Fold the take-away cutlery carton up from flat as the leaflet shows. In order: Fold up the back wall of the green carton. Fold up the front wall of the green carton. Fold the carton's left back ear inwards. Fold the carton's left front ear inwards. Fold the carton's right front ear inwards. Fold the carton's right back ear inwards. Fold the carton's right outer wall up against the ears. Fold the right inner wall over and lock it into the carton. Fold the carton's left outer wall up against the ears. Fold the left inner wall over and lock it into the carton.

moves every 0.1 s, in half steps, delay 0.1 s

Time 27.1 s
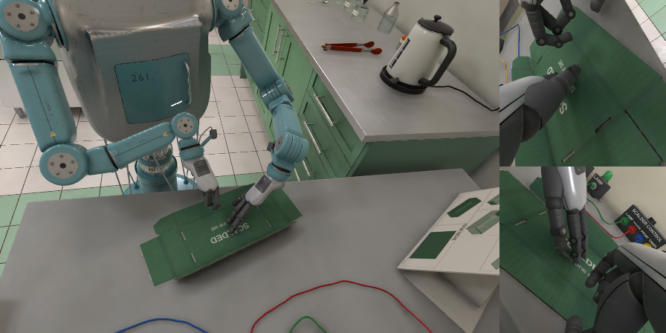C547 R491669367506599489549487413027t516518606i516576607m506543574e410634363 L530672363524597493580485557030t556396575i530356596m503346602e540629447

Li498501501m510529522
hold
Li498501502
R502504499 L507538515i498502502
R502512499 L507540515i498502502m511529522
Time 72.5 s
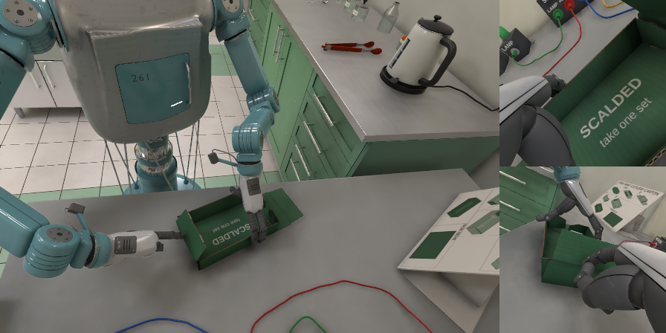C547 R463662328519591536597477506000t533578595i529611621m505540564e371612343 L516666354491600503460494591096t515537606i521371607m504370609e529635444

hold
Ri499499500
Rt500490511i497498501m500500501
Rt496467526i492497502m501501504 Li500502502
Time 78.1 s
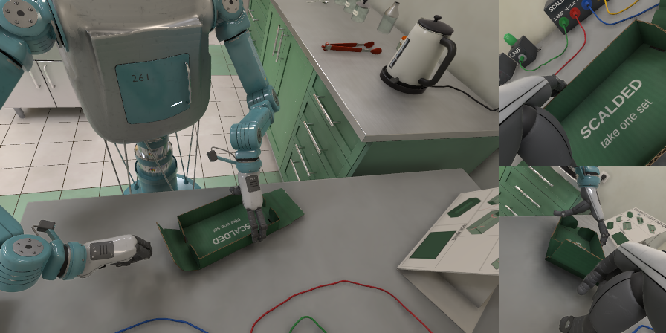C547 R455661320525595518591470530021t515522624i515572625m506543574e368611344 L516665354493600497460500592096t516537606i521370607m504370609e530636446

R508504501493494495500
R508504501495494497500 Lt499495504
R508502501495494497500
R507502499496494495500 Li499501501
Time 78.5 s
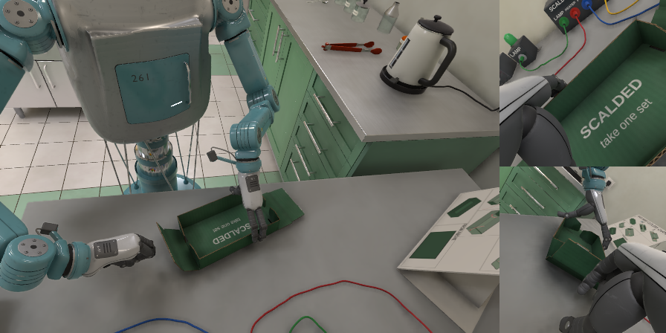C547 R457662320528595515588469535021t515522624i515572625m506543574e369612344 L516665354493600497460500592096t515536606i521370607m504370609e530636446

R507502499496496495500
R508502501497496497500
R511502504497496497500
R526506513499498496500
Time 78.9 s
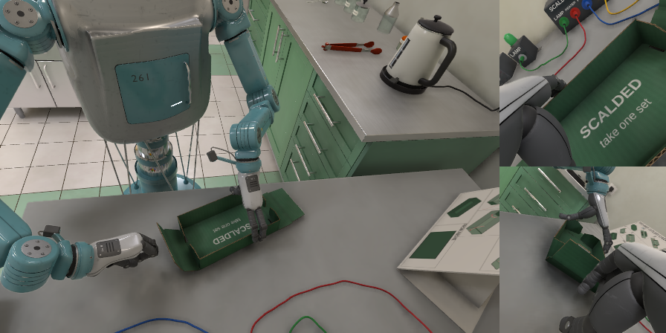C547 R459662320530594514586467539021t515522624i515572625m506543574e370613344 L516665354493600497460500592096t515536606i521370607m504370609e530636446

R546508525502500496500
R551494528503500495500
R546476525502500493500
R542470523502500493500e511494494
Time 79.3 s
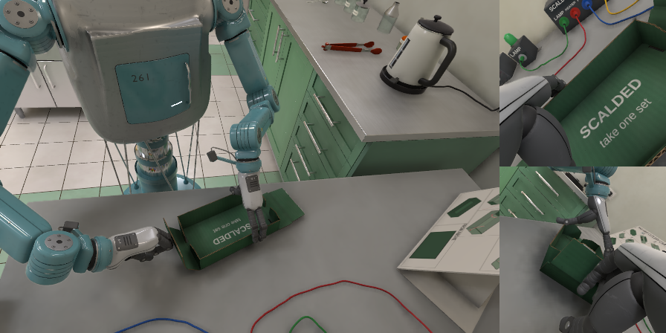C547 R468660326534593515585463538021t515522624i515572625m506543574e374615344 L516665354493600497460500592096t515536606i521370607m504370609e530636446

R542472523503500495500 Li500502501
R540478521502500496500 Li501502502
R536482520502500496500
R532494518
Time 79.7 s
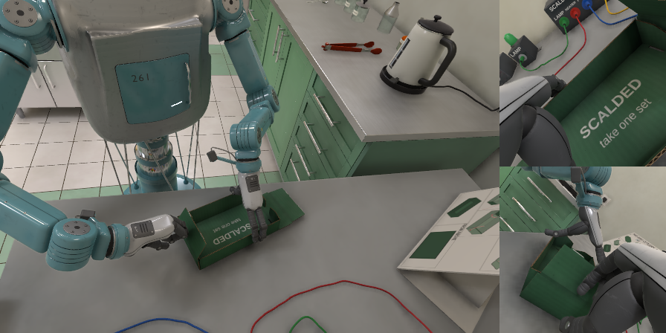C547 R476655330537591517583460538020t515522624i515571625m506543574e377614343 L516665354493600497460500591096t515536606i521370607m504370609e530636446

R532506518 Li500503502
R529518517498500507500
R527526514493500516500
R520526512487500526500
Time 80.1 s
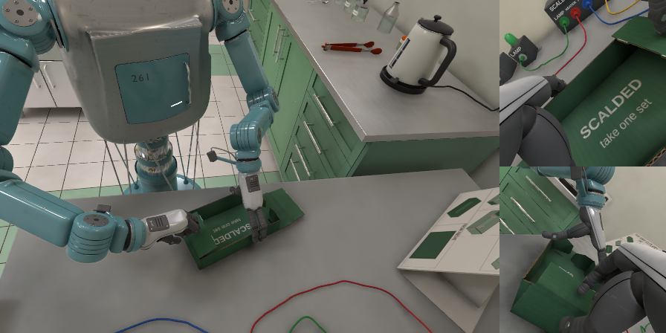C547 R482658334532593515585464539021t515522624i515571625m506543574e383615343 L516665354493600497459500591096t515536606i521370607m504370609e530636446

R513522507487500531500i499501501
R508516504485500533500 Lt500496503
R506512501485500533500
R503510500487500531500e536466484 Lt500496503i500502501
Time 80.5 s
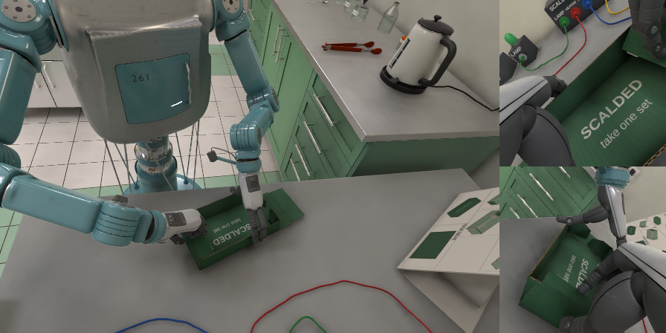C547 R483661335511599505590488541021t515522624i514572626m506543574e390609339 L516665354493600497459500591096t515536607i521371608m504370609e530636446

R499510498487500528500
R497510497492500519500
hold
Ri501498499 Li500501500
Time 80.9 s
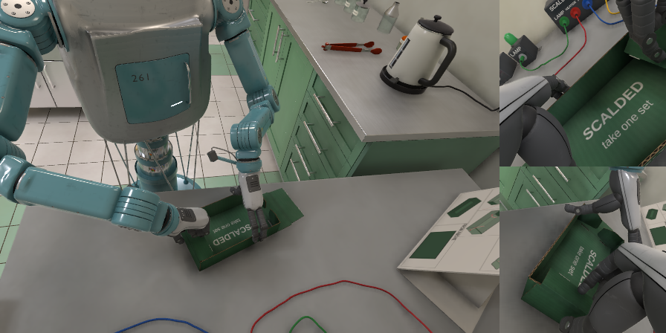C547 R483661335499600499591502542022t515522624i515573626m506543574e394605338 L516665354493600497460500591096t515535607i521371607m504370609e530636446

R496514498498500504500 Lt500498501
hold
Li500500501
Ri501497500 L502508499499500498500t500499501
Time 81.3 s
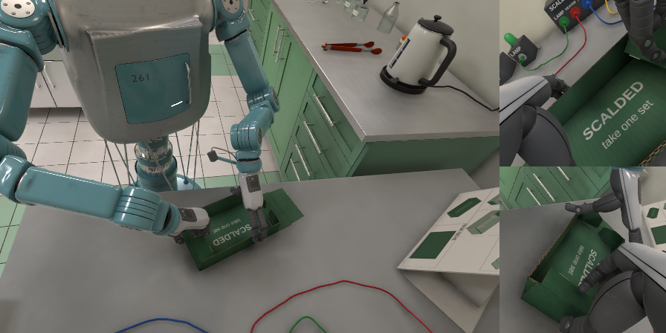C547 R483661334498600498591502541022t515522624i515573625m506543574e395605338 L516665354493600497460500591096t515535607i521371607m504370609e530636446

L503512495504500502500
Ri501496500 L505516493511500504500
Ri500496500 L507516492514500504500i500501500
Ri500495500 L507516492511500504500i500501500
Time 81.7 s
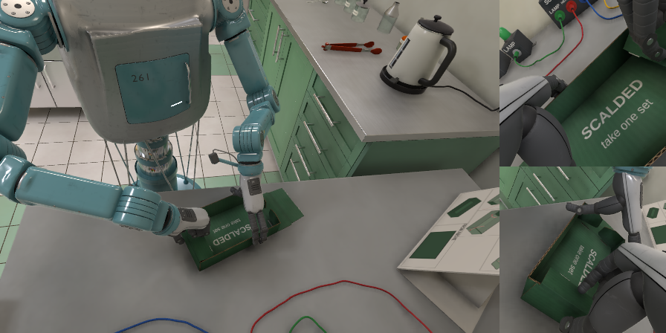C547 R483661334498600498591502541021t515522624i515573625m506543574e395605338 L516666354490599504460492591096t516536606i521370607m504370609e529635442

hold
hold
hold
R494504499 L502508499500500500500
R496498501i501496500 L502510499500502500500i499502502
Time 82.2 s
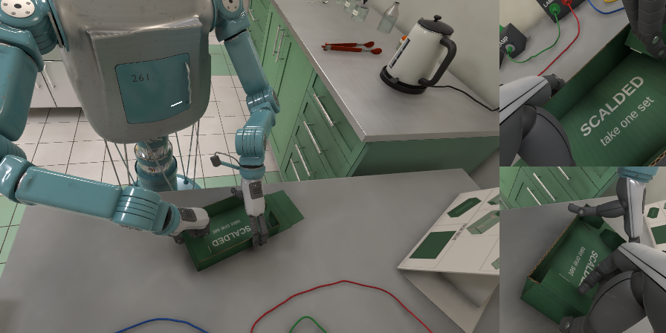C547 R483661334498600498591502541021t515522624i515572625m506543574e394605337 L517667353489599507460490591096t516536606i522370606m504370609e529634441

R497492503501500502500 L499512496507510502500
R497488503 L495516494511516504500
L495516494510514502500
L496512498t498498501
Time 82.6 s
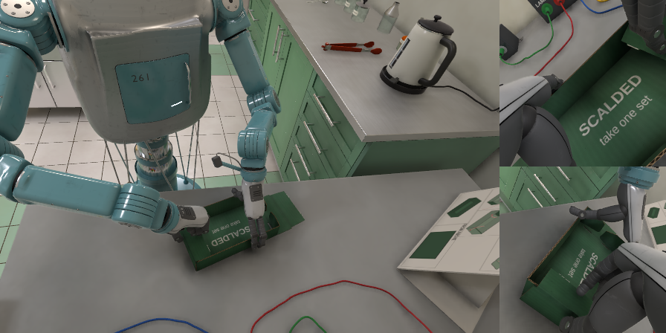C547 R482659335497600499591503541019t515522624i516569625m506543574e394604337 L516667352488599512467485593096t516537606i520369606m504370609e529632438

R502500499i499500500 Li501504503
Li502504503
Ri500501500 Li502504504
Ri500502500
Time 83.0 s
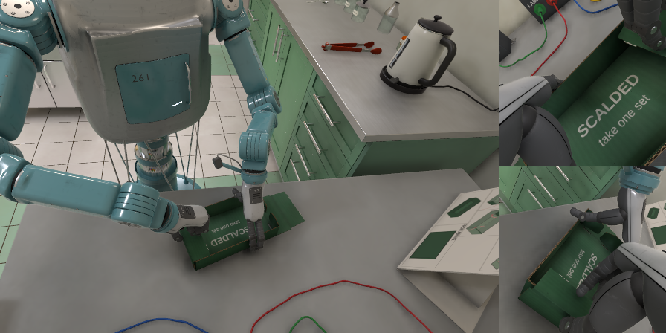C547 R483659335497600499591503541020t515522624i515569625m506543574e394604337 L516668352488598513468484593096t515537606i520369606m504370609e529632438

R500502500500502500500t500505500i500495500 L500510500i503504504
R500506500500504500500t500511500i500495500 L502512499t499497502
R500510500500506500500t500501500 L502512499i502505503
R501512502500506500500t500497500i500494500
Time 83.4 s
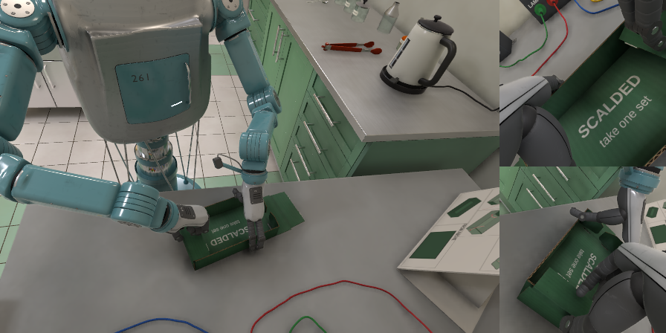C547 R483660335497600499592503540014t515527624i515567626m506543574e393604337 L516668352488598513468484593096t515537605i521370608m504370609e529632438

R500512500t500505498i500493498m500500499
R499510498t501511498i501491497m500500497 Lt499497503
R497508497500498500500t501508499i501496499 Li501501501
R497508497502496499500t500506499i500497499m500500497
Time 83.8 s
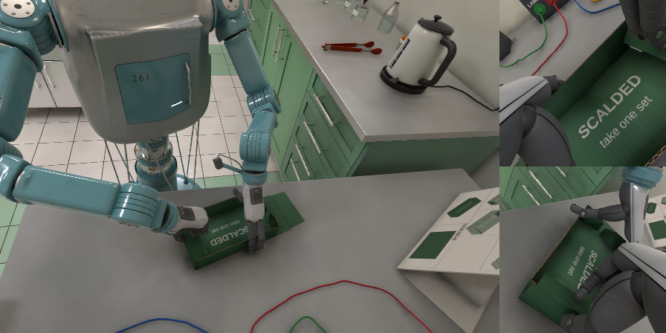C547 R482661335497600499593503538009t516528624i516560624m506544573e393605338 L516668352488598513468483593096t515537606i522372608m504370609e529632438

R496510498502496499500t500505499i501496499m500500497 L500510500
R495512497500496497500t500507499i501494499m500500497 Lt498497502i501501501
R495512497500496497500t500507499i501494499m500500497
R496512498502496499500t501507498i501494498m500500497 Li501500501
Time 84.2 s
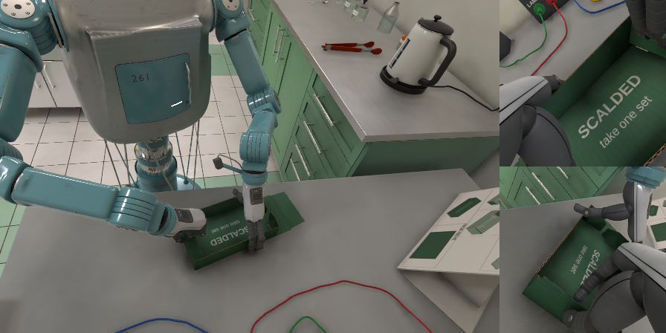C547 R481663335499600499591501540004t516532623i516558624m507544569e392606338 L516668352488598514468483593096t515536606i522371608m504370609e529632438

R496512498502496499500t500508498i501492497
R496512498502496499500t500509498i501491497m500500498 Li500501501
R496512498t500509498i501490497m500501498
Rt501509498i502489497m500501498 Li500502501
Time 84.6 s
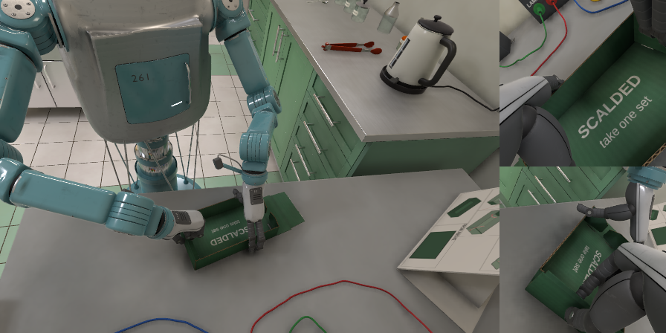C547 R481664334501600500590499543000t516535623i516556624m507544567e392607338 L516668352488598514468483593096t515536606i521370607m504370609e529632438

Rt501510497i502488496m500501498
Rt501508498i501492497m500500498
Rt500504499i500496498m500500498
Rt500501500i500499499
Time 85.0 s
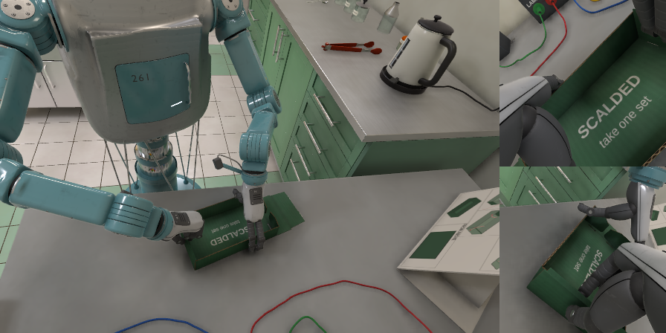C547 R481664334500600500590500543000t516536623i516554624m507545564e392607338 L516668352488598514468483593096t515536606i521370607m504370609e529632438

Ri500497499 L500510500497500500500
R502508499500498500500t501507498i501491497m500500501 L503504500492500496500
R500508497502498499500t501512496i502487495 L503498500486502496500t500498502
R496510498507500487500m499500500 L501500502486502496500i501501500
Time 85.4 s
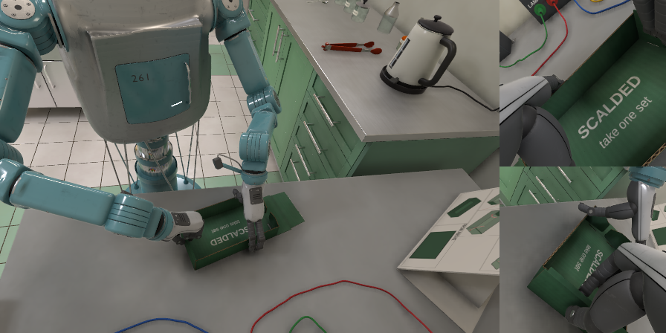C547 R481665334501600500590499544000t516536623i517554623m507545564e392607338 L516667352489599511468486594096t515536606i521371608m504370609e530633439

R493510498513500474500t501512496m500500499
R492512496516500469500 Li500499499
R493516495515500470500 L502506499t499498501
R495522497508500481500i502488495
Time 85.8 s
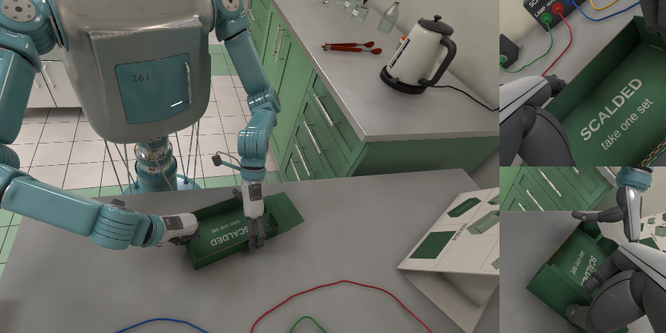C547 R480665334518598509588480542000t516538622i517554623m507545563e385613341 L516667352490599507468490594096t515536607i522371607m504370609e530633440

R497530500 Li499499500
R500540500
R500548500
R500542500 Lt500499501
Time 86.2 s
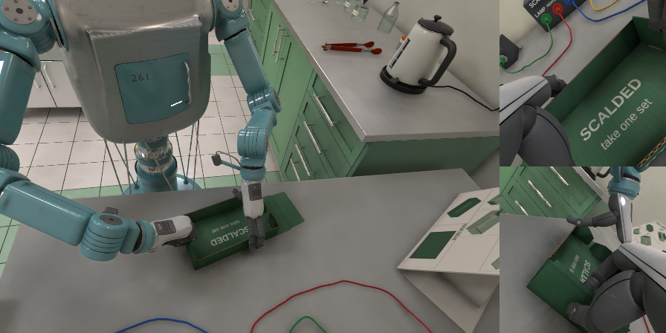C547 R480667334525596511587473542000t516539621i516555624m507545562e385615343 L516666352490599507468490594096t515536606i521370607m504370609e530633440

R497544500
L503508497500500500500
Li501501500
Lt501499500
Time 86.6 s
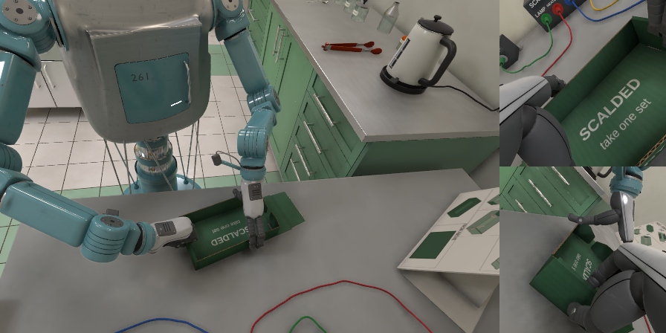C547 R480667333525596510587473542000t516540621i516555624m507546563e385616343 L516666352490599507468490594096t515536607i521369607m504370609e530633440

Lt501500500
hold
hold
Li500501501
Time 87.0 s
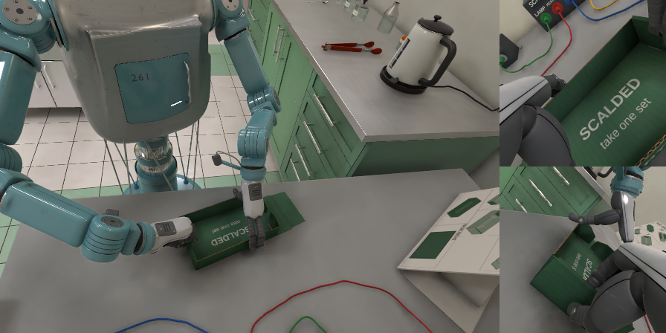C547 R480667333525596510587473542000t516540621i516555624m507546563e385616343 L516667352490599507468490594096t515536607i522370607m504370609e530633440

R498536501t501506499i502490496 L503502497e505496503
R498528501t500504500i501492498 L503496497e507494502
R498520501t500502500i501494498 L503492497
R498512501t500501501i501495499
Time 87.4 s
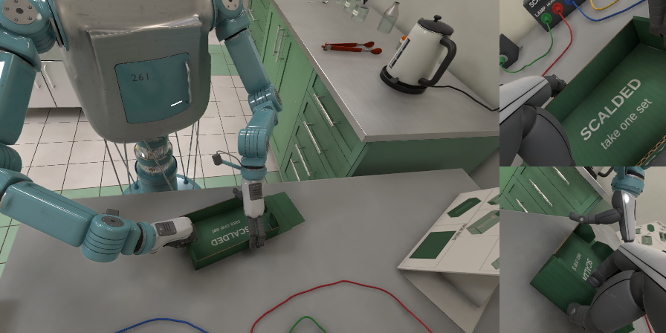C547 R480667333524596510587474542000t516539622i516555624m507546563e385615343 L516666352490599507468490594096t515536607i522371607m504370609e531632440

R498510501t500501500i501496498 Lt500501500
R498514501t500501500i500496499 L500500497i500499500
R498522501t500501500i500497499
R498530501 Lt500500499
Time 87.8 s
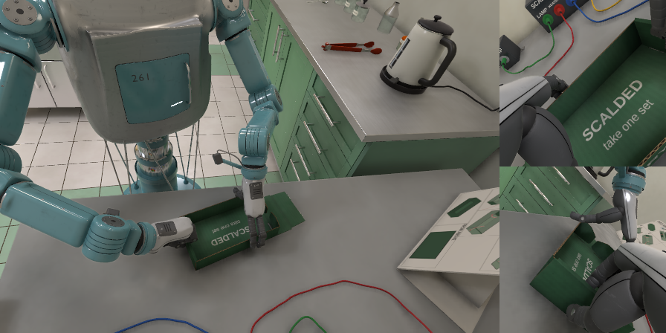C547 R480667334524596510587474542000t516537622i516556624m507545562e385615343 L516665352490599507468491594096t515537607i522370607m504370609e531632440

R497538500t500501500i500498499m500499501
R497544500503500503500t500501500m500499502e509510505
R496546501t500501500
R494546499
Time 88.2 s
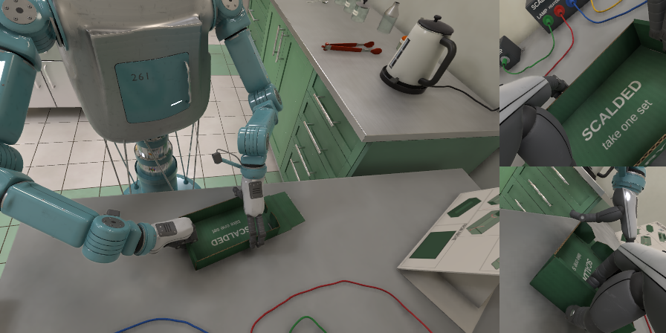C547 R481668334526596510586472542000t516536623i516555624m507546561e385615343 L516665352490599506468491594096t515537606i522370607m504370609e531632440

Rm500499504
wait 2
R496532501t500506498i501495498m500498504 L502494496
R497520500t501512496i502489496 L503482495
R497510500t501514495i502487495m500499503 L503470495
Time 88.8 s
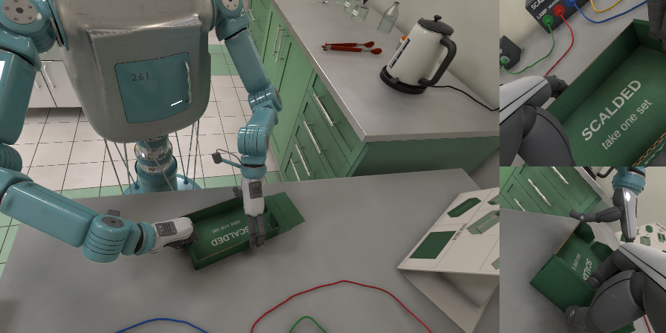C547 R481668334525596510587473542000t516536623i517554624m507546562e385615343 L516664352490599506468491594096t515537606i522370607m504370609e531632440

R494504499m500499502 L505460496
R484504493i502487495m500500501 L506448495
R470504485t502513495i503486494 L511444494
R462504482t502514495 L507464497
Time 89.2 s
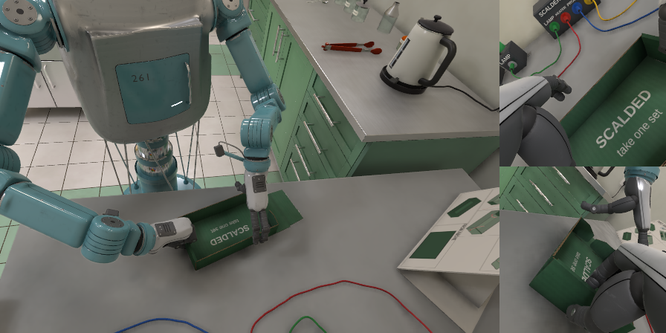C547 R479667333524597511587474542000t515537623i517554624m507545563e383615343 L517655351490599506468491594096t515537606i522370607m504370609e533628437

R463504483
R477504490 L500500500
hold
R499504498
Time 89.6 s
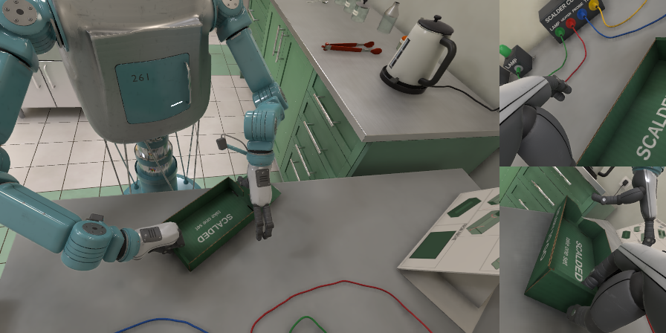C547 R473667330524596511587474542000t514537623i519553624m507545563e380614343 L518651351490599507468490594096t515537606i522370607m504370609e533628436

R499504498
Rt504515495
hold
hold
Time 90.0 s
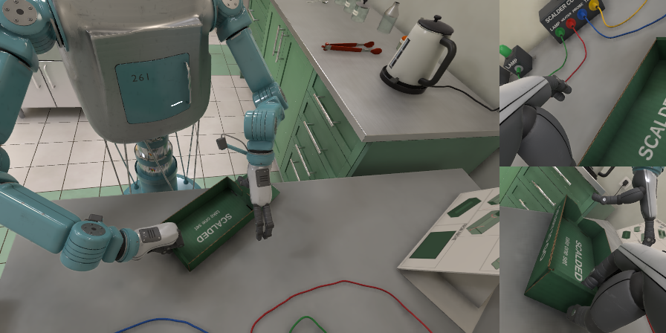C547 R473667330524596511587474542000t514537623i519553624m507545563e380614343 L518651351490599507468491594096t515537606i522370607m504370609e533628436

L501502502
hold
hold
L500500500
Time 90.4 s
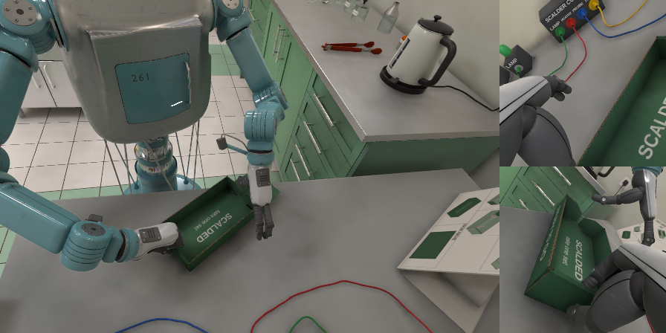C547 R473667330524596511587474542000t515537623i519553624m507545563e380614343 L518651351490599507468491594096t515537606i522370607m504370609e533628437

Rt505515495
hold
Rt503508498i500493498 L504500505500506500500
R497504500t499500500i500499500 L514500514499514498500
R496504501t500499500i500501500 L526500523497522500500
Rt500498500i500501500 L531502529497528500500
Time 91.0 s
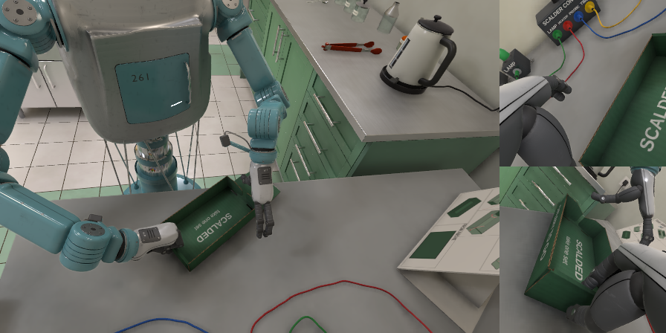C547 R472667330524596511587474542000t514536624i518555625m507545563e379614343 L521651354491599507477492597096t515537606i522370607m504370609e536627440

R497502500t500498499i500502499 L534502532497532500500
R497500500t500497500i500502500 L536502535497534500500
R500496500t501491500i499511500m500498503 L539500535497536500500
R503494500498502504500t501486501i498517501m500500505 L540500537498536501500
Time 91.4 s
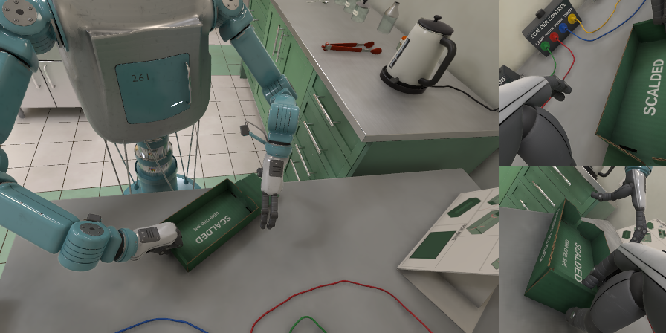C547 R472667330523597511587474542005t514532623i518558624m507545564e379614343 L528652361493600506501494600096t515537606i522370607m504370609e543626449

R507492502494504512500t501481501i498521501m499498508 L539500535497534503500
R510494502490506523500t500482501i498519501m499499507 L534500532497532503500
R514494504487508528500m500500506 L531500529497528500500
R515494503487510531500e535462477 L530500525497526500500
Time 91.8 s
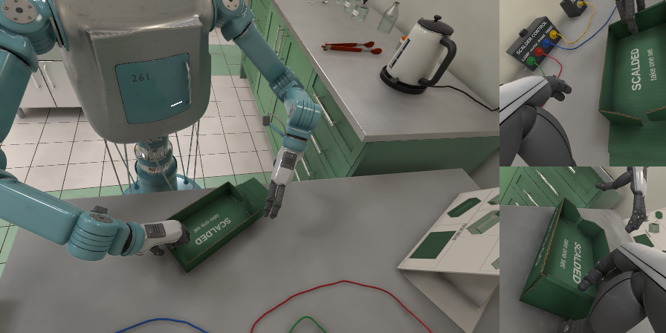C547 R473666330510599504591489539035t515512625i516582626m506543572e382610340 L536651368494600505524496597096t515537606i522370607m504370609e548623457

R517494505486510534500 L534506524498526501500
R518494503488510536500m500500501 L544514523498526501500
R518494503488510536500 L553520524498528501500
R515494503490510532500 L564524528498532501500
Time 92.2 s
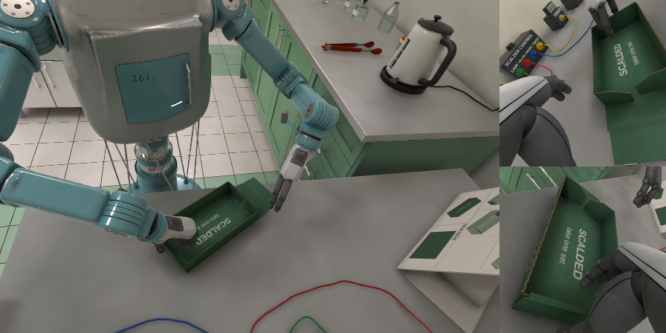C547 R476665330485599495593516532039t515510625i516583626m507544574e393603337 L544654373494600505543498590096t515537606i522370607m504370609e551621460

R513498503491508528500 L568526530498536501500
R510502502494504521500 L569526532498536501500
R506508501495502517500 L564524528498534501500
R503514500496502511500 L557520523499530498500
